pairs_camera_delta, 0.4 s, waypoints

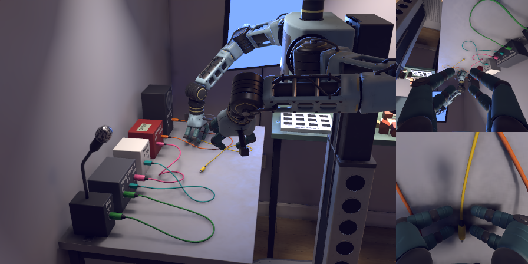R -3 44 1679, 2 91 41, -46 37 -81, 25, tips 19 -20 109, 19 20 109, -19 20 109, -19 -20 109. L 79 16 998, -9 41 91, -99 7 -13, 25, tips 19 21 131, 19 -20 131, -19 -20 131, -19 21 131. Base. Camera 717, -2 -91 -41

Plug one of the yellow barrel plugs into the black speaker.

R: position x=+0 y=+2 z=+2 rotation rx=+0.0 ry=-0.4 rz=-0.1 grip=-7 thumb thumb_x=+0 thumb_y=+4 thumb_z=+1 index index_x=+0 index_y=-4 index_z=+1 middle middle_x=+0 middle_y=-4 middle_z=+1 ring ring_x=+0 ring_y=+4 ring_z=+1 | L: position x=-1 y=+0 z=+0 rotation rx=-0.2 ry=-0.6 rz=-0.3 grip=+1 index index_x=+0 index_y=+0 index_z=+0 ring ring_x=+0 ring_y=+1 ring_z=+0 | base forward=+0 left=+0 turn_left=+0.0
